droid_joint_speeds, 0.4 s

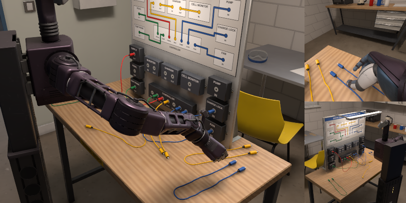R joints 74 70 -101 93 37 -40 137, 555 -383 912, 50 41 -77, 41 -89 -21, 16, tips 13 20 104, 13 59 105, 6 37 62, -8 34 56, -18 33 50. Torso joints 709. Base. Camera -8 -1106 1568, 34 83 -45, 93 -38 0

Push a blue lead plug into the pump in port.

[-0.26, -0.57, -0.01, -0.70, -0.49, 0.09, 0.40, 0.80, 0.000, 0.000, 0.000, 0.000, 0.000, 0.000, 0.000, 0.000, 0.000, 0.000, 0.000, 0.000, 0.000, 0.000, 0.000, 0.003, 0.000, 0.000, 0.000]
